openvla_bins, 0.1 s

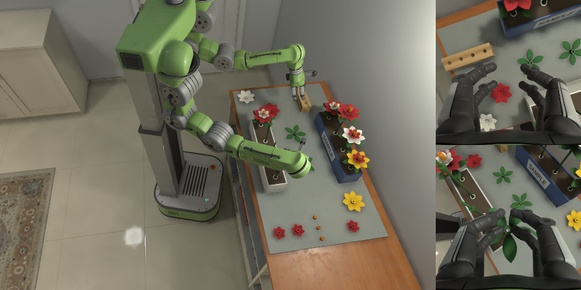R 322 52 1240, 24 -5 97, 91 35 -20, 7, tips 18 -12 145, 18 11 145, -18 14 146, -18 -16 146. L 406 -255 1471, 32 56 77, -19 83 -52, 40, tips 18 28 147, 18 -28 147, -18 -28 147, -18 28 147. Base. Camera 1314, 2 -53 -85

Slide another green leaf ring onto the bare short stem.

118 131 131 128 123 120 14 128 128 128 128 128 128 128 128 128 128 128 128 128 128 128 128 128 128 79 128 128 128 128 128 128 128 128 128 128 128 128 128 128 128
